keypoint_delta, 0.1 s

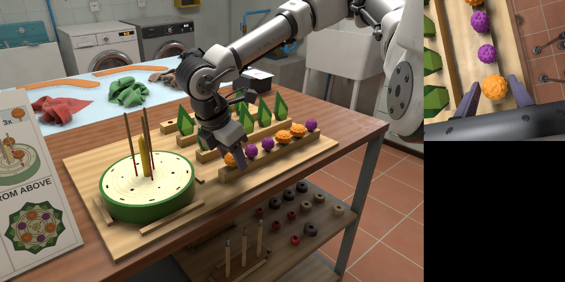R 38 373 568, 31 93 22, 58 0 -82, 51. Base. Camera 1273, -2 50 87, 100 3 0

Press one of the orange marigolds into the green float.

R500500500523500468477500533 B500500500
